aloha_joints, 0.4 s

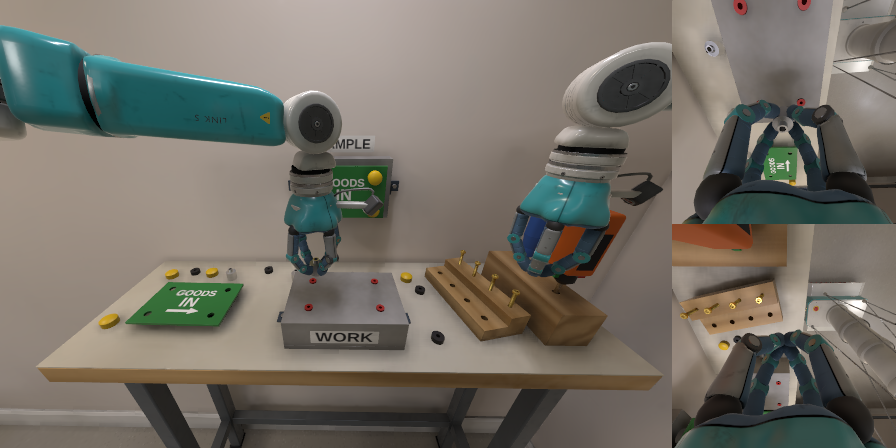R joints 69 65 -77 109 -95 77 104, 430 -283 160, 0 0 -100, -70 72 0, 1, tips 0 -7 123, 8 0 123, 0 7 123, -7 0 123. L joints 76 21 -75 75 -101 83 -70, 477 33 129, 0 -1 -100, -75 -66 0, 16, tips 0 14 123, 15 0 123, 0 -16 123, -14 0 122. Torso joints 571. Base. Head 0 25. Camera 169 0 348, 91 0 -42, 0 -100 0
[1.323, 0.361, -1.313, 1.314, -1.768, 1.446, -1.226, 0.13, 0.000, 0.014, 0.123, 0.015, 0.000, 0.123, 0.000, -0.016, 0.123, -0.014, 0.000, 0.122, 1.205, 1.138, -1.339, 1.895, -1.657, 1.351, 1.808, 0.01, 0.000, -0.007, 0.123, 0.008, 0.000, 0.123, 0.000, 0.007, 0.123, -0.007, 0.000, 0.123, 0.571, 0.000, 0.000, 0.000, 0.000, 0.436]

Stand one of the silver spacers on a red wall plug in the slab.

[1.397, 0.117, -1.316, 1.113, -1.761, 1.456, -1.130, 0.01, 0.000, 0.007, 0.120, 0.008, 0.000, 0.119, 0.000, -0.007, 0.119, -0.008, 0.000, 0.119, 1.205, 1.138, -1.339, 1.895, -1.657, 1.351, 1.809, 0.00, 0.000, -0.004, 0.121, 0.002, 0.000, 0.121, 0.000, 0.002, 0.121, -0.002, 0.000, 0.121, 0.571, 0.000, 0.000, 0.000, -0.001, 0.436]
